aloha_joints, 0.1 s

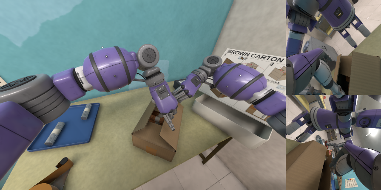R joints 87 58 -51 84 139 -97 -121, 456 -202 205, 19 64 -75, -78 56 27, 0, tips 12 41 123, 21 51 126, 7 43 69, -10 41 60. L joints 113 4 -79 81 117 -85 -96, 399 -144 190, 18 -27 -95, 97 22 12, 71, tips 16 12 123, 15 -106 124, 6 -43 74, -10 -40 66. Torso joints 443. Base. Camera 167 -16 481, 78 -15 -60, -19 -98 0
[1.969, 0.075, -1.385, 1.420, 2.049, -1.479, -1.680, 0.74, 0.016, 0.012, 0.123, 0.015, -0.106, 0.124, 0.006, -0.043, 0.074, -0.010, -0.040, 0.066, 1.513, 1.008, -0.892, 1.468, 2.423, -1.684, -2.115, 0.00, 0.012, 0.041, 0.123, 0.021, 0.051, 0.126, 0.007, 0.043, 0.069, -0.010, 0.041, 0.060, 0.443, 0.000, 0.000, 0.000]

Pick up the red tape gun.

[1.969, 0.075, -1.385, 1.420, 2.049, -1.479, -1.680, 0.74, 0.015, 0.012, 0.123, 0.015, -0.106, 0.124, 0.006, -0.043, 0.074, -0.010, -0.040, 0.066, 1.513, 1.008, -0.892, 1.467, 2.423, -1.685, -2.115, 0.55, 0.013, 0.001, 0.126, 0.021, 0.097, 0.127, 0.004, 0.073, 0.117, -0.011, 0.055, 0.106, 0.443, 0.000, 0.000, 0.000]
